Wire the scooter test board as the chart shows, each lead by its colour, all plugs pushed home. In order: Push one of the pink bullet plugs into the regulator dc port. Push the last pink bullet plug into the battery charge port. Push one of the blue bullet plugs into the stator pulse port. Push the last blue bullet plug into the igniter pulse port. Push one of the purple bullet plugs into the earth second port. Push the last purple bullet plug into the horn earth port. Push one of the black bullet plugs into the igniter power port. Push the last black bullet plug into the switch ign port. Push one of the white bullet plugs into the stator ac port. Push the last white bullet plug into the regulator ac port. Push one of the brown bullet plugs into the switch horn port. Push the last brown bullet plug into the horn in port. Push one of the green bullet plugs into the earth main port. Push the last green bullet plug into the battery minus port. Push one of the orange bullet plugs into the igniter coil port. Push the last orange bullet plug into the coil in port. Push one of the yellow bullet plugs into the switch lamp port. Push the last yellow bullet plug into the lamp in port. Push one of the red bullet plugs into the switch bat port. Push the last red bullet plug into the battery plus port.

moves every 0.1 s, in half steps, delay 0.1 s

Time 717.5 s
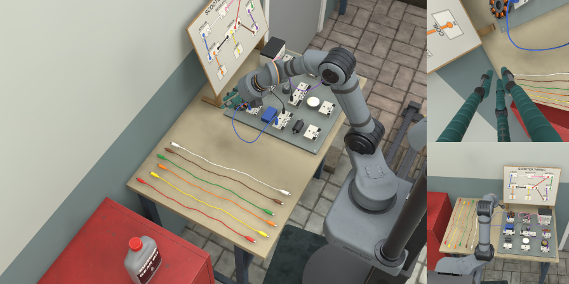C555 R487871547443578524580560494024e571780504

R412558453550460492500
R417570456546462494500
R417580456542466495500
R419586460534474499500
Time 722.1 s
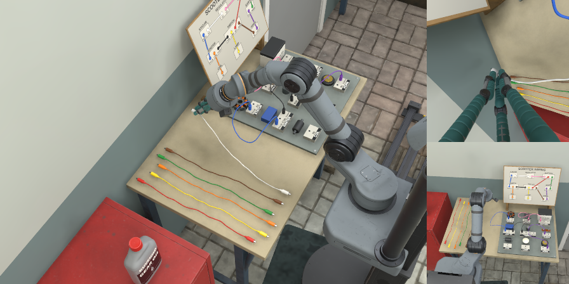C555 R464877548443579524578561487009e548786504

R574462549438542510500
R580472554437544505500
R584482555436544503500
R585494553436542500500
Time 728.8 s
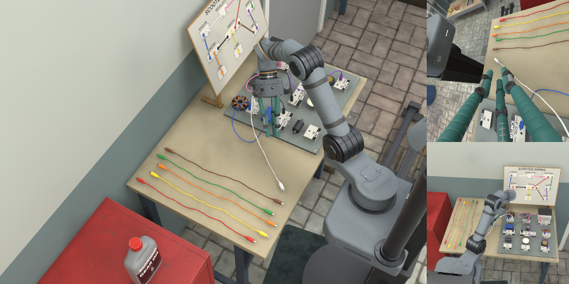C555 R532879515509572431401499485024e554795524

R503588436498522445500
R505594437501516457500
R506582448503510474500
R507564462503504490500
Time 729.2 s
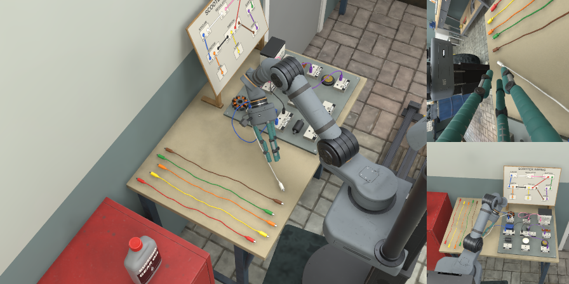C555 R532898501525564427407536499024e540806524

R506544477
R503526487
R501512496
hold
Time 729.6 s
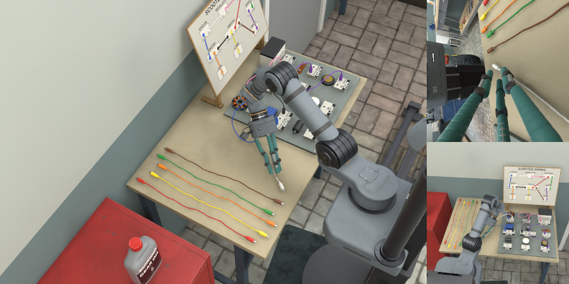C555 R533907496526564427408538500024e536811524

R500500500
hold
R501500498
R506504487501502498500
R512508476
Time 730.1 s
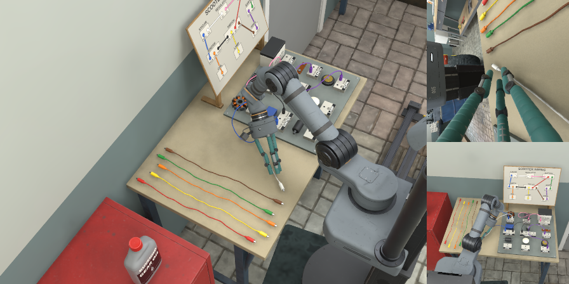C555 R533907496526564428407538501024e536811524

R512516469
R512520469
R509518476
R504514488
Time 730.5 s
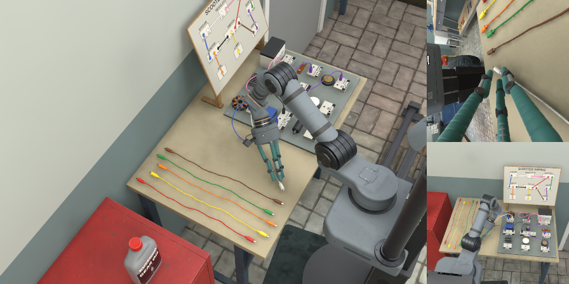C555 R536910491525564428408538502024e535811522

R503510497
R500508500500500500497
R500506500
R500508500502500501497
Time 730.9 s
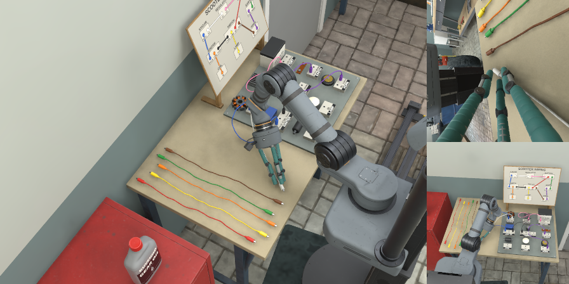C555 R537913488526564428408539502024e534812522

R500506500500500500487
hold
R500506500
hold
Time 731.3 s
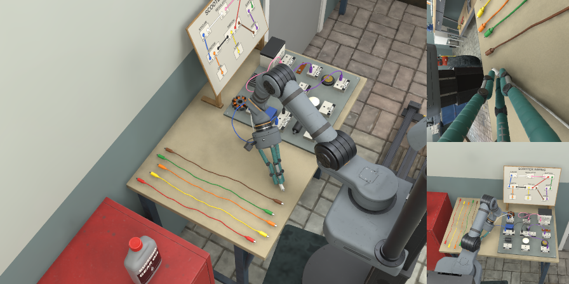C555 R537913488526564428408539502011e534813522

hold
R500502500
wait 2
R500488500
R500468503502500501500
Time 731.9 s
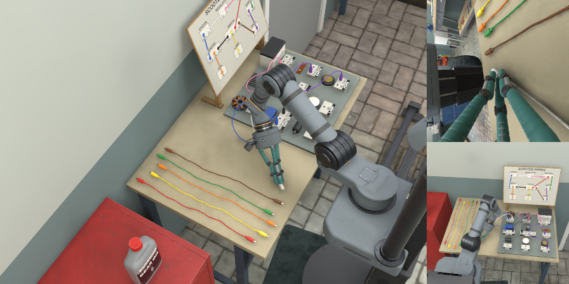C555 R537914488526564428408539502009e534813523

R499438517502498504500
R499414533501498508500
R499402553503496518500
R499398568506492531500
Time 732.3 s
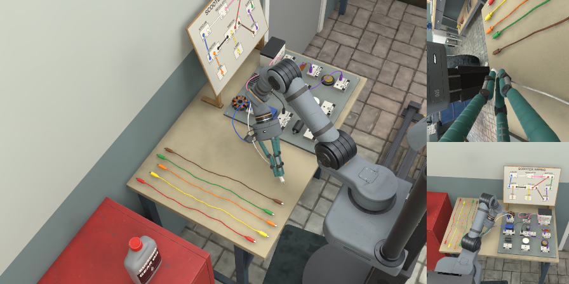C555 R536901492524566429406535502011e539803520

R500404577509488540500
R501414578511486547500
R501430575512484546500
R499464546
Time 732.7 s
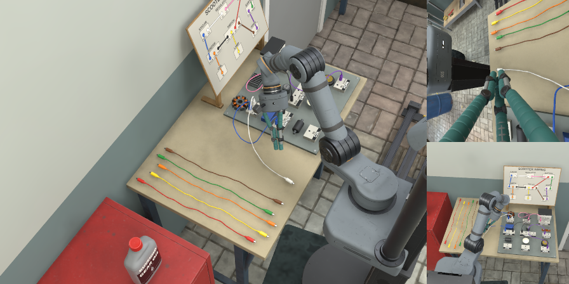C555 R537880508508577436400507496007e556788516

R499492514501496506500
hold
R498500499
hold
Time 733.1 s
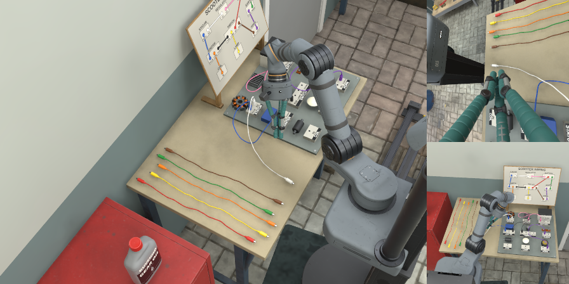C555 R536876514502579439400496491007e560786516

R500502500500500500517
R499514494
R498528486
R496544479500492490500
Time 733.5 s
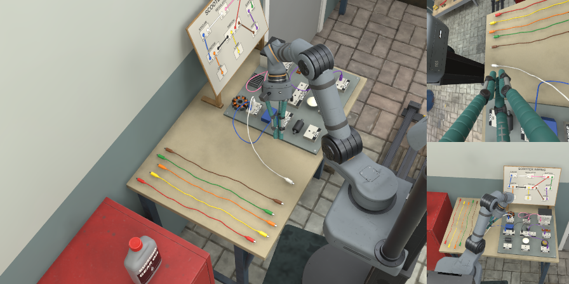C555 R536876514502579439400496491008e560786516

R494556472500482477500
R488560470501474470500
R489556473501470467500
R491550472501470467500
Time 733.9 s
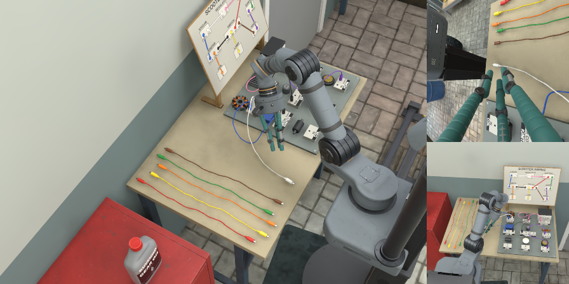C555 R535888508521577440403510479024e547793517

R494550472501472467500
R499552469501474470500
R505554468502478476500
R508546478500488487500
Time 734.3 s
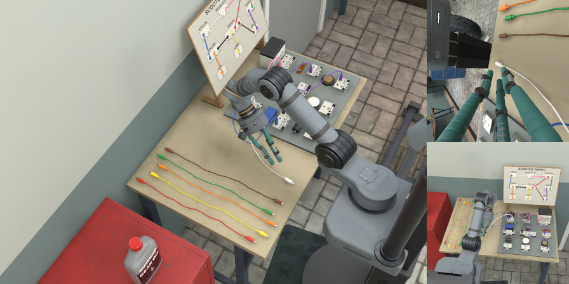C555 R534900501552567447415533459024e528808513

R510532488
R508518496502500501500
hold
hold
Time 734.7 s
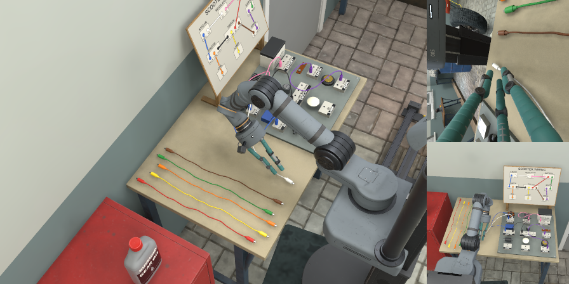C555 R536907498559564450420538454024e522815512

hold
R511504493
R521508484500502500500
R526514477
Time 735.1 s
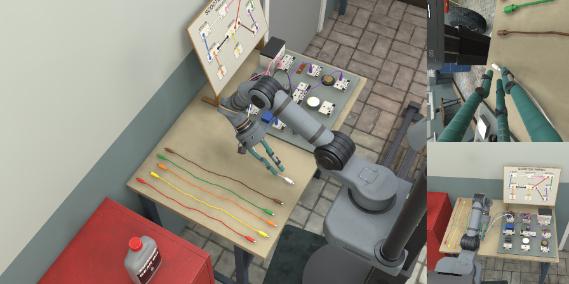C555 R536907498559564451420538455024e523814511

R525520479
R517518485
R508514493
R503510497
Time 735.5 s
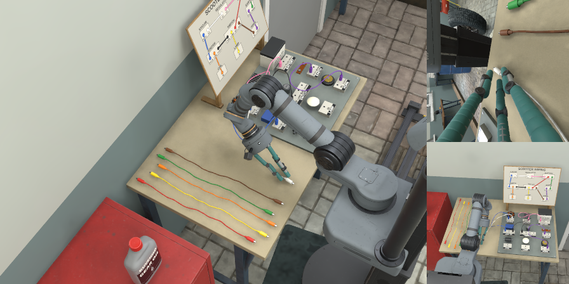C555 R541911493558564450419539455024e523814511

R501506498500502503497
R500506500
R500506500500500500500
hold
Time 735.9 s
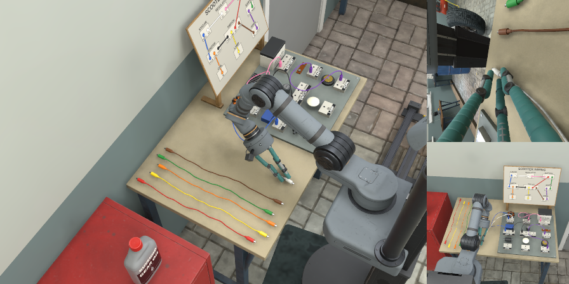C555 R542913493557565450419538456021e523814512

R498506499500500500490
R500506500500500500490
R500506497499500502491
hold
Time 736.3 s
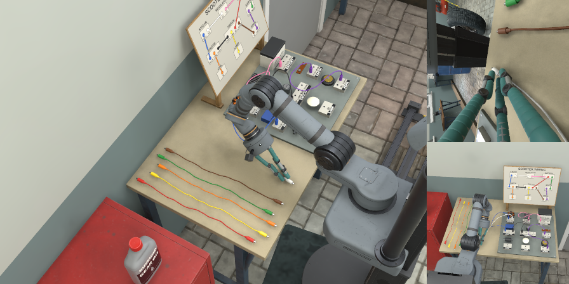C555 R542913493558564450419538456011e523815512

R498502499
hold
hold
R500488500
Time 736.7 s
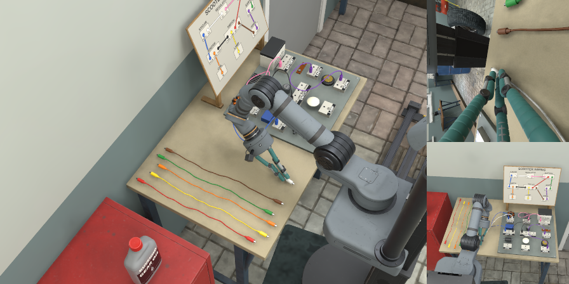C555 R542913493558564450419538456009e523815512

R499470502
R499442514500500503500
R499416527502498507500
R498402544504498514500
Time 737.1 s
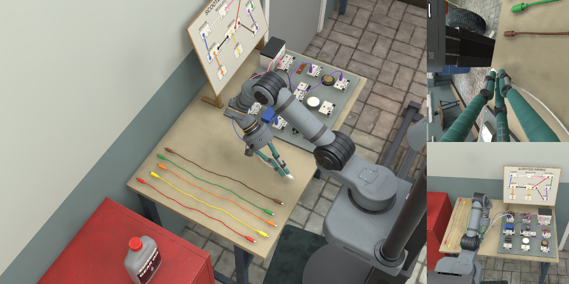C555 R541907494557565450418537456009e525809511

R498398557505498522500
R497404564509498530500
R499416566511496534500
R499428568511494537500
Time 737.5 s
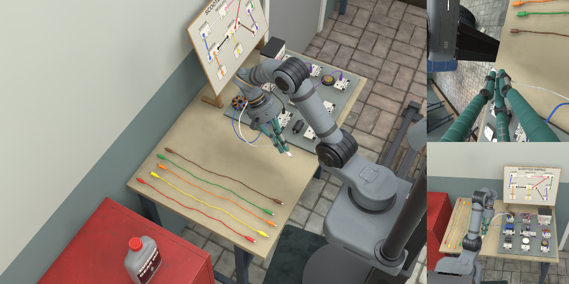C555 R541883507542579456413522456009e541791508

R497436574511494537500
R495448583514494537500
R494460590515494535500
R494472593517494537500
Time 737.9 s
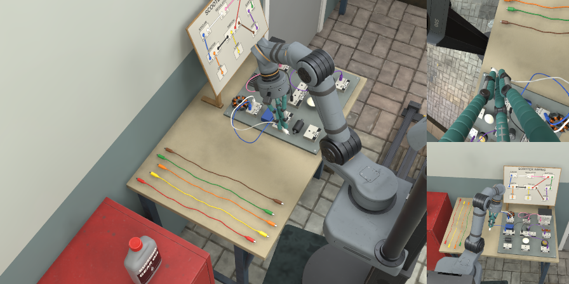C555 R540871522522591465411504454009e558781505

R493482595518494538500
R493488597520494536500
R492494599520494536500
R492502599522494536500
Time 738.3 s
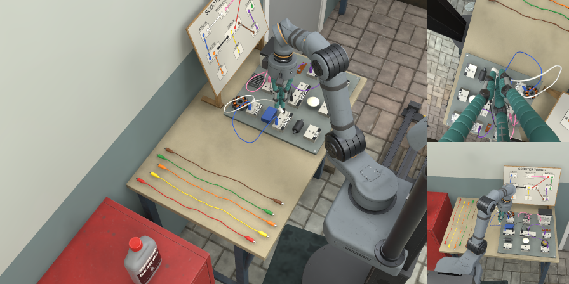C555 R539866542497597478415486449009e569779509

R492504599524494537500
R491504598525494536500
R492504599526494534500
R491510598526494534500
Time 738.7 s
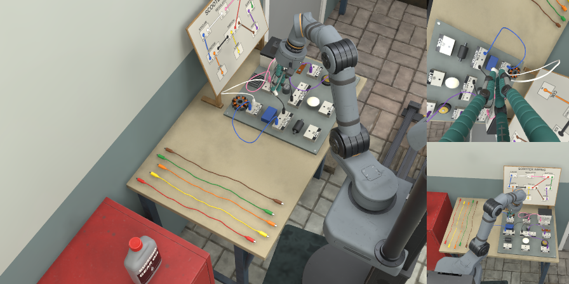C555 R537867563472596493423474441009e577780515

R489516599526494534500
R491526603528496533500
R493540602527498530500
R494568587524498524500
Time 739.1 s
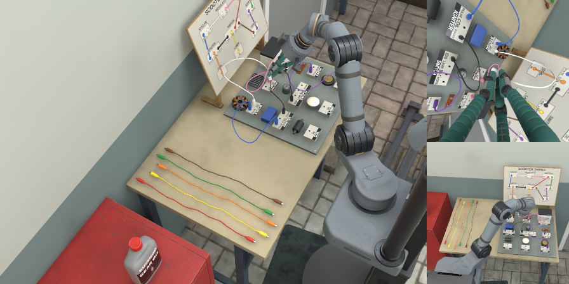C555 R535871585450586508434468432009e584785526

R495588570518500519500
R496586546511502512500
R498570522
R499548504
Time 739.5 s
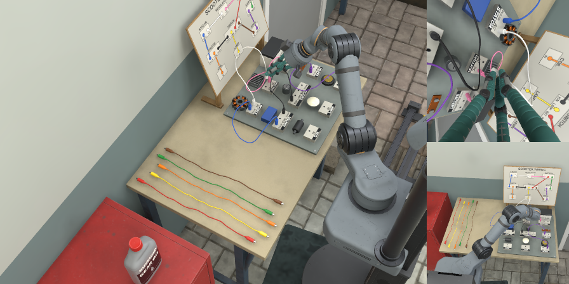C555 R533887600438577517440468427009e586797540

R498530499
R500514500
hold
hold
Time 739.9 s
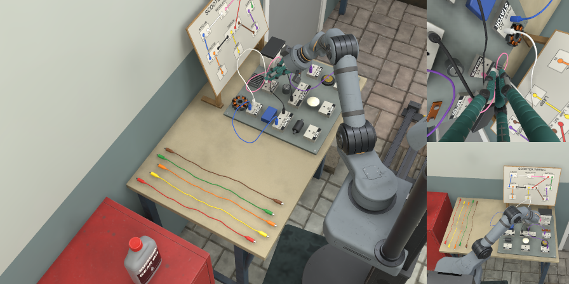C555 R533894601438576518439468427009e586800542

hold
hold
R500512500502500501500
R500520500503500505500
R501522498
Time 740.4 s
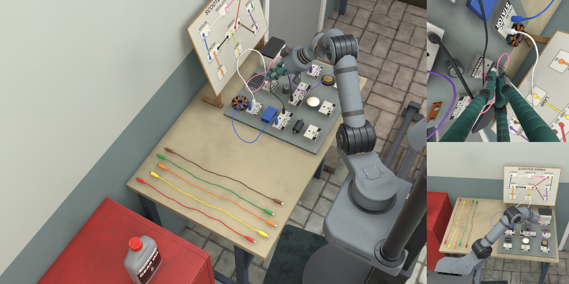C555 R533896601437576519440468427009e586801543

R501518498
R498514499
R498512499500500500495
R500512500500500500495
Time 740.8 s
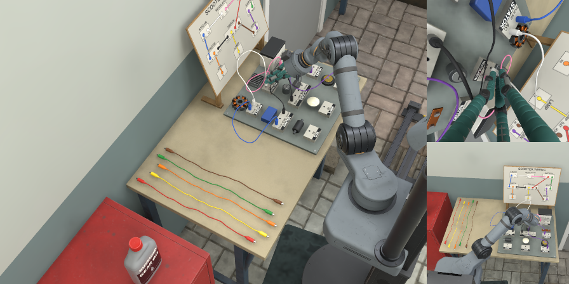C555 R533899601436575519440468427009e586803544

R500514500500500500495
R500520500
R501526498
R503528500
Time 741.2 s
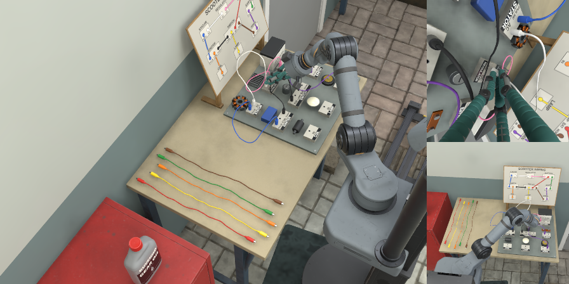C555 R533901601435574520440468427008e586805545

R503528500
R501522498
R501520498
R501510498
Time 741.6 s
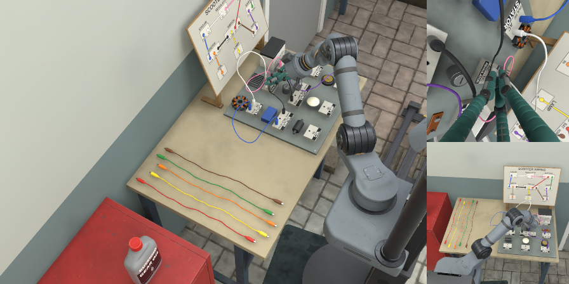C555 R533902601435573520441467426008e586806546

R498502499
R498500499
hold
hold
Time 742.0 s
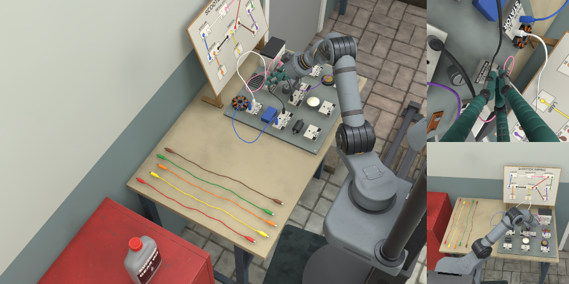C555 R533902601436575520440468427008e586805545

R500500500500500500511
hold
hold
hold
hold
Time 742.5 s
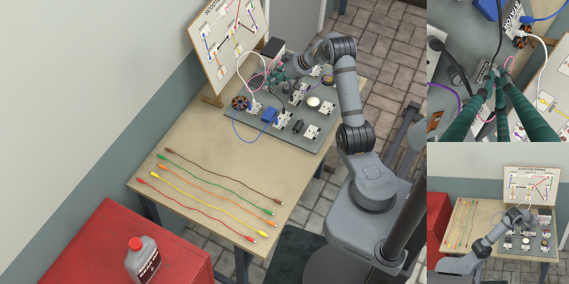C555 R533902601436575520440468427019e586805545

hold
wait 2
R510490498
R518474494
R523444488500498500500
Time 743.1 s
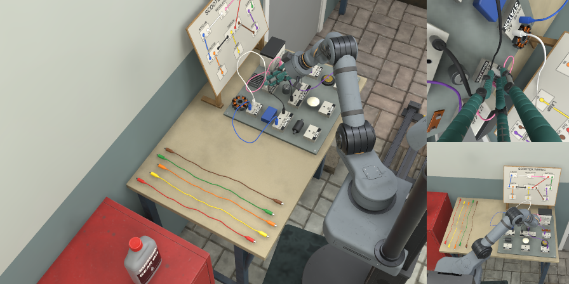C555 R535901601436575520440468427019e586804545

R519418479504496498505
R500398474512488494500
R475390467523476490500
R450410454533466485500
